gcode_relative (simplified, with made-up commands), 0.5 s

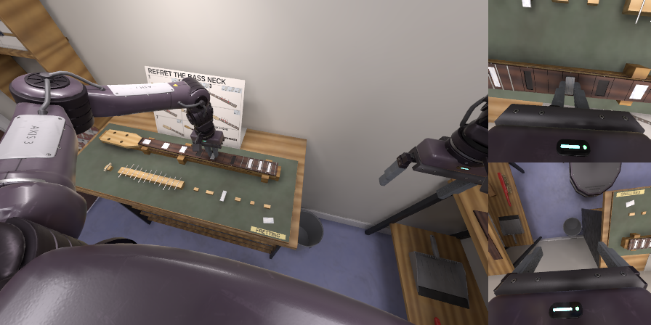R 420 -292 304, 0 0 -100, 0 100 0, 110. L 545 268 75, 3 -6 -100, -1 100 -6, 16. Base. Head 16 54. Camera 126 19 676, 56 16 -82, 27 -96 0

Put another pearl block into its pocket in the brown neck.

T1 G91 G1 X0.1 Y-0.4 Z-0.1
T2 G91 G1 X1.8 Y-2.7 Z-0.1 A3.2 B1.2 C0.0 S0.0
